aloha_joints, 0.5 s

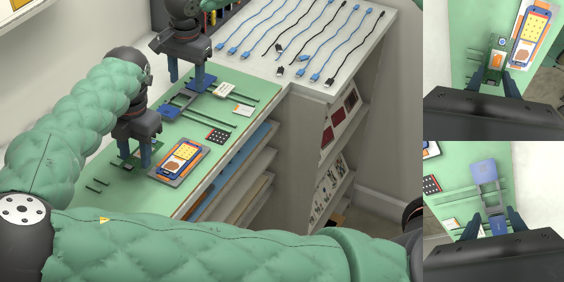R joints 108 27 -103 98 -75 83 -33, 772 -7 59, 0 0 -100, 98 20 0, 57. L joints 125 52 -123 119 107 -77 -19, 669 248 58, -1 -1 -100, -98 -20 1, 41. Torso joints 457. Camera -62 828 901, 51 -56 -66, -74 -67 0
[2.179, 0.901, -2.140, 2.070, 1.862, -1.337, -0.338, 0.37, 1.878, 0.474, -1.806, 1.719, -1.317, 1.441, -0.575, 0.52, 0.457]

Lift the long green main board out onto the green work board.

[2.136, 0.946, -2.172, 1.984, 1.809, -1.330, -0.463, 0.30, 1.878, 0.476, -1.806, 1.720, -1.317, 1.440, -0.574, 0.52, 0.457]
